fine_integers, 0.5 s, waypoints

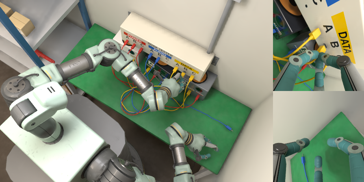R 432 -430 69, 33 -75 -57, -23 52 -82, 44, tips 0 -30 147, 26 15 146, -26 15 146. L 574 -116 223, 84 3 -54, 53 14 84, 0, tips 0 6 145, 9 -2 147, -8 -3 148. Base. Camera 60 -323 1372, 27 26 -93, 63 -77 -3
43181,-43009,6905,-5453,25720,-13376,4429,0,-3016,14662,2627,1477,14648,-2621,1486,14612,57383,-11620,22342,14699,17277,8394,0,0,615,14512,859,-190,14734,-787,-253,14765,0,0,0

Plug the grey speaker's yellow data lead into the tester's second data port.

43171,-43067,6890,-5453,25722,-13376,4444,0,-2987,14659,2685,1521,14631,-2625,1499,14607,57919,-11639,22377,14667,17279,8413,0,0,396,14403,-242,88,14237,212,136,14267,5,3,1
